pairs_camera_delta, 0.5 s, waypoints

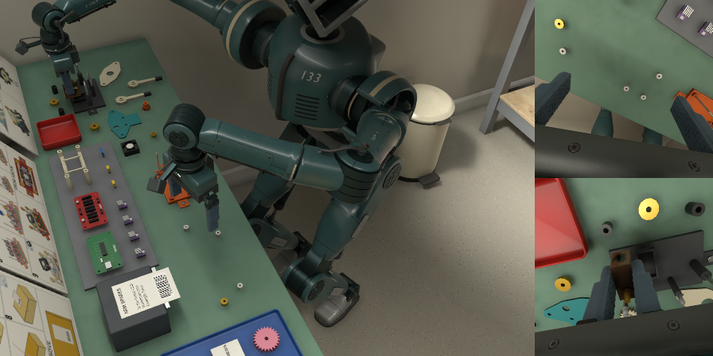R -534 -245 1532, -2 69 72, -42 -66 62, 19. L -145 57 1120, -2 69 72, -66 -55 51, 110. Base. Camera 1839, 2 -69 -72

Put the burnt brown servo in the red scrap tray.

R: position x=-19 y=+66 z=-75 rotation rx=-0.1 ry=-0.1 rz=+0.1 grip=-10 | L: position x=+0 y=+0 z=+0 | base forward=+0 left=+0 turn_left=+0.0
